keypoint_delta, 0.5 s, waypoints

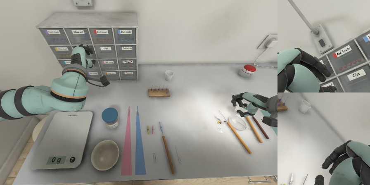R 383 385 243, -5 100 8, -9 -8 99, 7, tips 14 25 91, 15 53 91, 5 37 63. L -173 245 379, 8 58 81, 33 75 -57, 19, tips 13 -23 104, 18 -55 105, 4 -55 105. Camera 481, 1 76 65, 100 -1 0

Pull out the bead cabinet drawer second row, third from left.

R475546502552496479552500488i500501500m500500500 L536569514463438546488413526t500500501i500499500m500500500
